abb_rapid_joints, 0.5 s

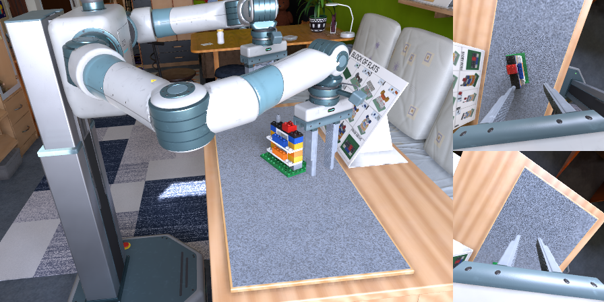R joints 84 60 -79 95 -92 96 -80, 611 -435 162, 0 1 -100, -91 -41 0, 43. L joints 93 0 -81 90 -87 99 24, 531 -129 229, 0 0 -100, -92 -40 0, 80. Torso joints 711. Base. Camera 359 -1202 630, 4 88 -47, 100 -8 -6
T_ROB_R: MoveAbsJ [84.3,60.1,-78.8,94.7,-92.3,96.2,-79.7], vmax, fine, tool0;
T_ROB_R: g_MoveTo 43.3;
T_ROB_L: MoveAbsJ [93.2,-0.2,-80.9,90.3,-87.1,99.0,24.2], vmax, fine, tool0;
T_ROB_L: g_MoveTo 80.3;
Set_torso [710.6];
Set_base [0.0,0.0,0.0];

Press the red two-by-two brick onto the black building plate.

Stop;
